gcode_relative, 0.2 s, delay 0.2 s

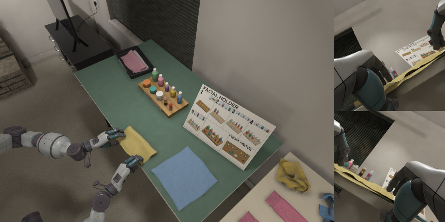R 819 -108 4, 84 14 -53, 52 9 85, 50, tips 21 22 153, 30 93 155, 6 93 155. L 829 88 -1, 84 -15 -53, -52 10 -85, 46, tips 22 -24 153, 30 -91 154, 6 -89 154. Base. Camera 690 -558 1054, 37 48 -80, 79 -61 -1

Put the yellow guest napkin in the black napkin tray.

T1 G91 G1 X0.0 Y0.0 Z0.0 A0.0 B0.0 C0.0 S49.8
T2 G91 G1 X-1.2 Y-0.2 Z1.5 A0.0 B0.0 C0.0 S33.4
T2 M100 (thumb) -0.4 -3.2 0.0
T2 M100 (index) 0.0 2.5 0.0
T2 M100 (middle) 0.0 3.1 0.0
